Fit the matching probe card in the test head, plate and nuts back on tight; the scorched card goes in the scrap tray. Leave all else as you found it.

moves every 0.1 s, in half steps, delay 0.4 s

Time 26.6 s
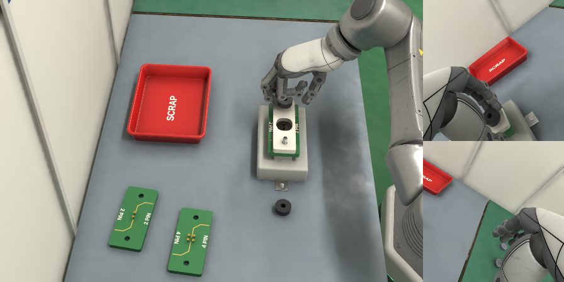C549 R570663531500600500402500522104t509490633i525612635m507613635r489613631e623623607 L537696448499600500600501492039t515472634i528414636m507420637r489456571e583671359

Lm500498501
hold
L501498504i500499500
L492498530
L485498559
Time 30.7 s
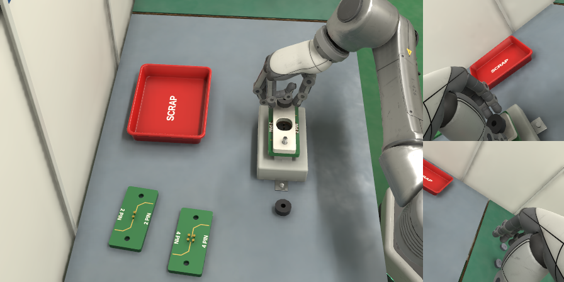C549 R570663531500600500402500522104t509490633i525612635m507613635r489613631e623624607 L533697450500600500600500493028t515473634i525428635m507429636r489456571e578673365

Lt501489498i500501499m500503498r500500497
Lt501491498
Lt500492498i499503499m500505498r500500497
L503494501t500492498r500500497
L501490502t500491498i499505499m499507498r500500497
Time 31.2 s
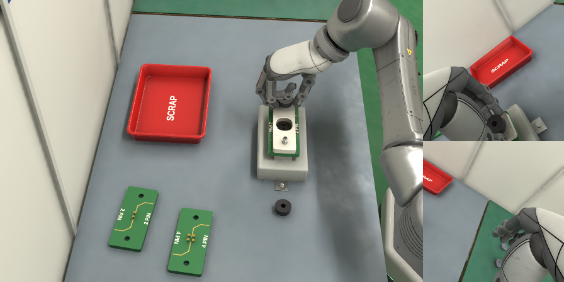C549 R570663531500600500402500522104t509490633i525612635m507613635r489613631e623624607 L533697450500600500600500493023t515471634i525433635m507432636r489456570e578673365

L501488502t500490498i500506499r500500497
L503484501t500490498r500499497
L504474502t500489497m500507497r500499497
L506466508t500488497r500499497
L509470523t500488497
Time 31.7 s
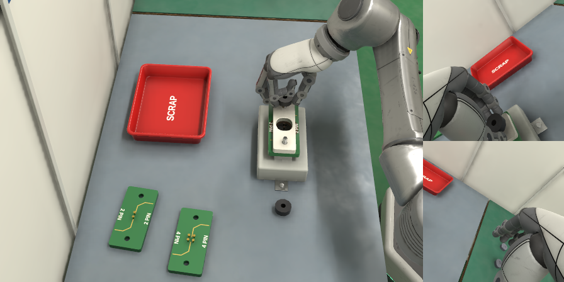C549 R570663531500600500402500522104t509490633i525612635m507613635r489613631e623624607 L533695450500600500600500493021t515471634i525433635m506433636r489456565e578672365

L514478539t500488497r500499498e477474530
L523488557t500488497e469468543
L527494571t500487497i499505498r500498499e464468554
L526502569t500486497i499506498m500507497e468470552
L521504558t500486497e476466543
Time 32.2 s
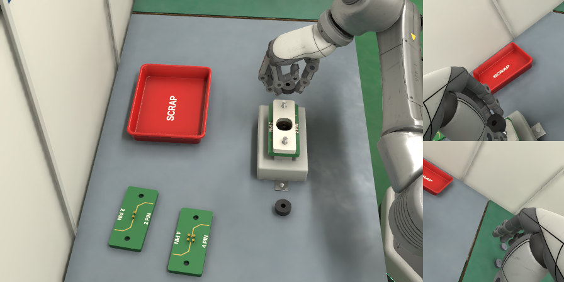C549 R570663531500600500402500522104t509490633i525612635m507613635r489613631e623623607 L534689455500600500600500493021t515471634i526434635m507433635r489455561e575668370

L519516545t500486496i499505498e483476536
L515524533t500486496e487498526
L511536524t500486496e490516517
L507546514t500486496e492532510
L505562507t500486497e498544504
